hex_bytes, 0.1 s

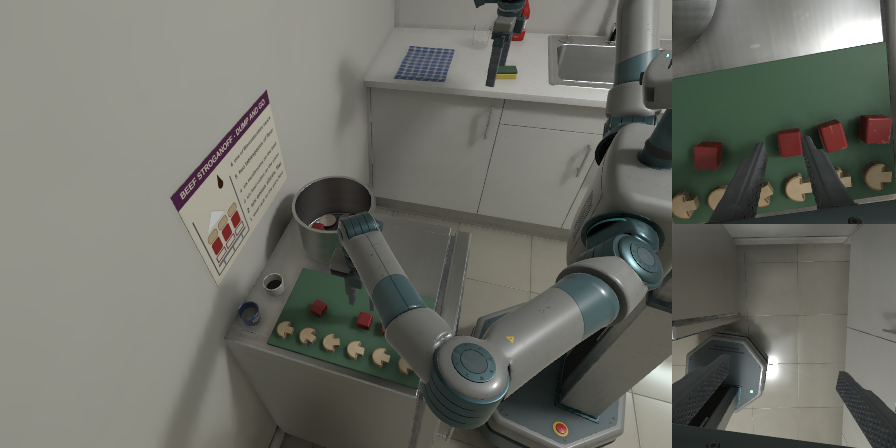R 436 595 1155, 0 100 0, 48 0 88, 128. L -7 848 530, -1 100 0, 94 1 -35, 42. Base. Camera 939, -6 73 68, 100 9 0

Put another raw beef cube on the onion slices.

8008008008008008000007EF80D8427FC7F8808ABF800800800
